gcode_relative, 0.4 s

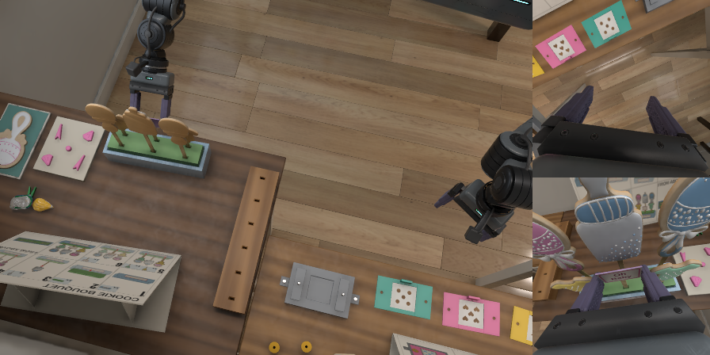R 352 -608 171, 76 11 -64, 15 -99 1, 65. L 361 156 222, 3 -10 -99, -47 -88 7, 94. Base. Camera 767 -154 1194, -34 -12 -93, -34 94 1

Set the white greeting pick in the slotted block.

T1 G91 G1 X0.2 Y-0.4 Z-8.2 A0.0 B0.0 C0.0 S56.0
